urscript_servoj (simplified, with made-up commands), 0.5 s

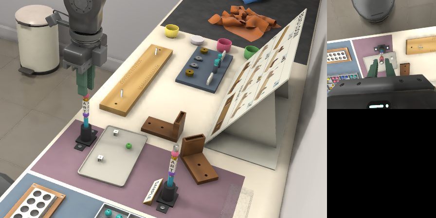R joints -7 29 90 0 62 -165, 522 -10 986, 0 0 -100, 14 99 0, 20. Torso joints 442. Camera 849 -772 1571, -14 78 -61, 96 26 11
servoj([-0.1216, 0.5015, 1.5627, -0.0048, 1.0772, -2.8800])
rq_move(209)
set_torso([0.442])

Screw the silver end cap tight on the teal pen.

servoj([-0.1224, 0.5030, 1.5600, -0.0048, 1.0802, -2.8793])
rq_move(232)
